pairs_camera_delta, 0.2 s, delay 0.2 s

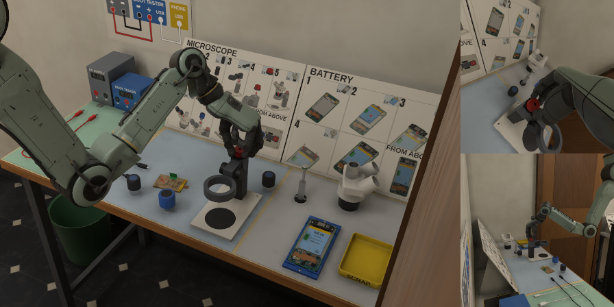R 26 -10 1193, -1 81 58, 97 14 -18, 17, tips 9 36 148, 31 75 151, 8 70 149, -13 50 73. Base. Camera 863, 1 -81 -59

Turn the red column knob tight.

position x=+0 y=-1 z=+1 grip=+2 thumb thumb_x=+0 thumb_y=-1 thumb_z=+0 index index_x=+0 index_y=+1 index_z=+0 middle middle_x=+0 middle_y=+1 middle_z=+0 ring ring_x=+0 ring_y=+0 ring_z=-1
